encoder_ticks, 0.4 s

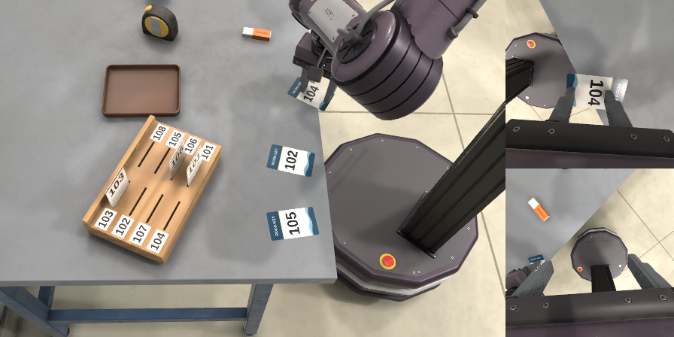R joints 8 -6 -44 104 2 -113 42, 372 55 210, 0 0 -100, 0 -100 0, 110. L joints 3 56 -51 107 -52 -46 29, 260 239 12, 1 0 -100, 98 19 1, 43. Torso joints 887. Camera 4 845 798, 27 -42 -87, -78 -63 6
2137,1978,1553,3226,2074,758,2523,110,2082,2686,1465,3270,1452,1528,2382,43,887

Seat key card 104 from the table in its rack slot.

2137,1978,1553,3227,2075,757,2524,110,2078,2690,1464,3276,1447,1528,2388,44,886
